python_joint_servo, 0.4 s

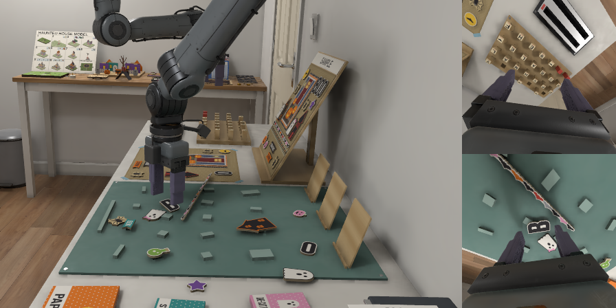R joints 21 62 -124 109 14 -44 -96, -1 -317 841, 0 0 -100, 20 -98 0, 62. L joints 0 0 2 101 0 -101 -2, 430 259 993, 0 0 -100, 0 100 0, 94. Torso joints 738. Base. Camera -387 -1173 1214, 52 81 -29, 85 -53 4
right.servo_j([0.360, 1.080, -2.167, 1.897, 0.249, -0.775, -1.675])
right.gripper.move(0.062)
left.servo_j([-0.003, 0.000, 0.034, 1.770, -0.002, -1.767, -0.032])
left.gripper.move(0.094)
torso.move(0.738)
base.move(0.000, 0.000, 0.000)

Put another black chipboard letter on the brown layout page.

right.servo_j([0.338, 1.027, -2.151, 1.811, 0.231, -0.746, -1.637])
